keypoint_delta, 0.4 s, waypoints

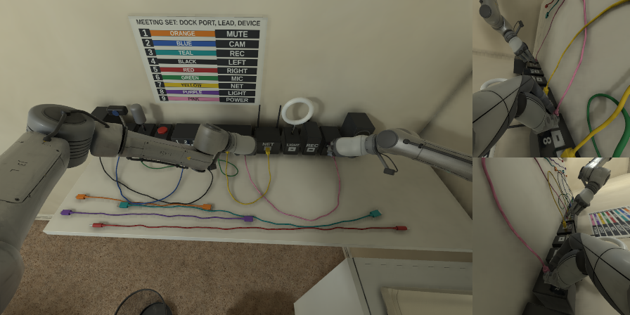R 379 588 568, 4 78 62, -100 0 6, 0, tips 17 40 135, 17 62 136, 7 48 68, -11 46 60. L 34 586 578, 4 77 63, -100 0 6, 0, tips 17 -39 134, 17 -61 136, 7 -49 68, -11 -47 60. Base. Head 0 47. Camera 632, 0 73 68, 100 0 0

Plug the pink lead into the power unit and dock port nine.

R501501506501500501501500501t502515495i502485495m500500500r500500501 L499501505t502487496i502514495m500500501r500500500 B500500500 E500500
